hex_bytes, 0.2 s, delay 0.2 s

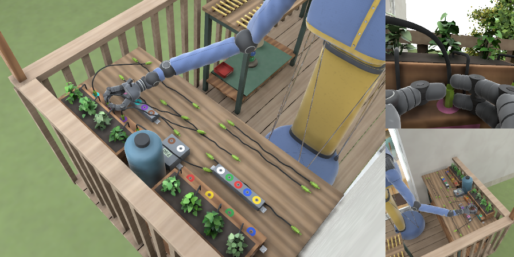R -418 1289 1066, -80 3 -60, -60 -1 80, 6, tips 0 -16 158, 15 9 160, -15 15 160. Base. Camera 2195, 0 81 58, 100 0 0

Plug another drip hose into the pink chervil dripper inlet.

800800800800800800D168007E97FE8008197FA80080E7FD800800800
